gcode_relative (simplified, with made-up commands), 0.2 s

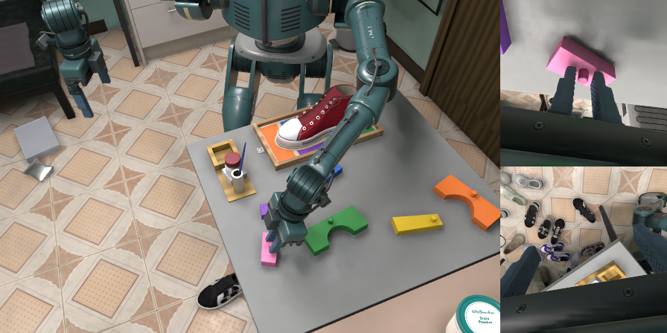R 449 -351 981, 0 0 -100, -100 -7 0, 110. L 653 100 768, 14 -31 -94, 91 42 0, 19. Base. Camera 1136 192 1647, -61 -17 -77, -19 98 -6

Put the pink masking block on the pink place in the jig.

T2 G91 G1 X0.0 Y0.0 Z0.0 A0.0 B0.0 C0.0 S0.0
